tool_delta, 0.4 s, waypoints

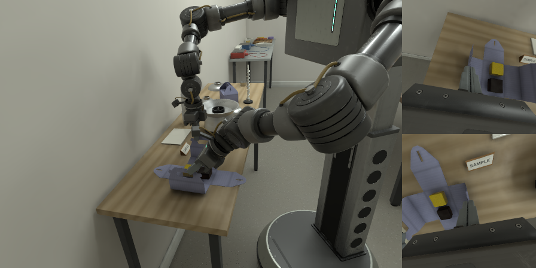R -57 471 904, 0 100 0, 31 0 95, 1. L -72 473 681, -67 71 22, 31 0 95, 1. Base. Camera 576, -4 45 89, 100 9 0

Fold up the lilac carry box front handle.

R500493491500500500499 L506508494500500500499 B500500500
